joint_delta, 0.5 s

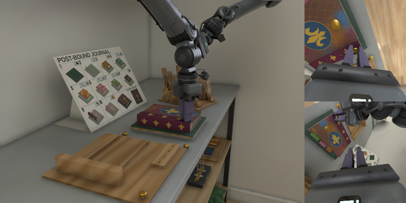R joints 5 75 -44 131 -21 0 133, 337 -145 1061, 30 79 -54, 16 52 84, 13. L joints 80 1 -129 104 -53 -19 -118, 281 12 891, 0 0 -100, -79 61 0, 17. Torso joints 662. Base. Camera 23 872 1220, 39 -87 -29, -91 -41 -1

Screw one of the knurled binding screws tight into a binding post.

R500499500499500500499500 L522479472500529517246484 B500500500
